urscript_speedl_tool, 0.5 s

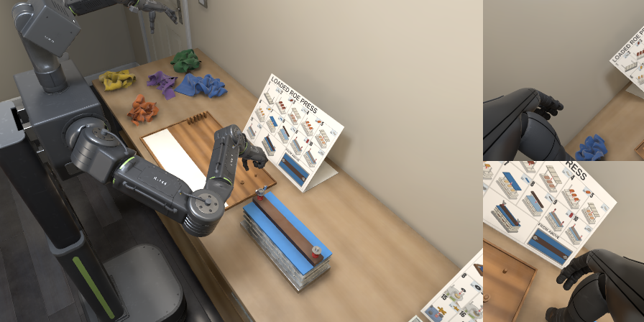R 44 910 870, -3 100 1, 93 2 37, 32, tips 12 17 104, 20 62 105, 5 61 105, -8 33 55, -18 33 50. L -300 630 1355, 18 98 9, -87 20 -46, 81, tips 13 10 103, 18 -89 104, 3 -90 105, -11 -90 102, -24 -88 86. Base. Camera 1082, 0 71 70, 100 0 0

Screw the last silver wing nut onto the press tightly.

speedl(in_tool([0.262, -0.008, 0.099, -0.01, -0.02, -0.12]), a=5) # right
rq_move(154) # right
set_thumb([0.000, 0.000, 0.000]) # right
set_index([0.000, 0.000, 0.000]) # right
set_middle([0.000, 0.000, 0.000]) # right
set_ring([0.000, 0.000, 0.000]) # right
set_little([0.000, 0.000, 0.000]) # right
speedl(in_tool([-0.001, 0.000, 0.000, 0.00, 0.00, 0.00]), a=5) # left
rq_move(0) # left
set_thumb([0.000, 0.000, 0.000]) # left
set_index([0.000, 0.000, 0.000]) # left
set_middle([0.000, 0.000, 0.000]) # left
set_ring([0.000, 0.000, 0.000]) # left
set_little([0.000, 0.000, 0.000]) # left
set_base([0.000, 0.000, 0.000])
